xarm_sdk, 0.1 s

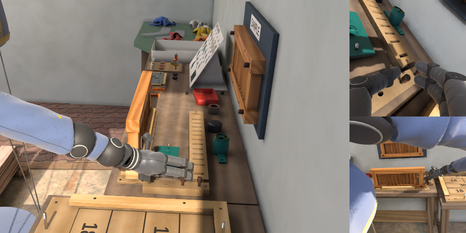R 900 -425 45, 72 49 -50, 70 -54 47, 27, tips 0 -25 176, 15 24 178, -15 24 178. Base. Camera 909 -1468 698, -3 91 -41, 100 5 4
arm.set_servo_cartesian([900.5, -424.9, 45.4, 136.5, -46.6, 86.8])
arm.set_gripper_position(150)
arm.move_thumb(0.0, -25.3, 176.3)
arm.move_index(15.2, 23.8, 178.1)
arm.move_middle(-15.2, 24.1, 178.3)
base.move(0.0, 0.0, 0.0)

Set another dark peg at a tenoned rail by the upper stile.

arm.set_servo_cartesian([900.4, -423.9, 42.5, 136.5, -46.6, 86.8])
arm.set_gripper_position(98)
arm.move_thumb(0.0, -21.3, 176.3)
arm.move_index(15.2, 18.8, 178.1)
arm.move_middle(-15.2, 18.1, 178.3)
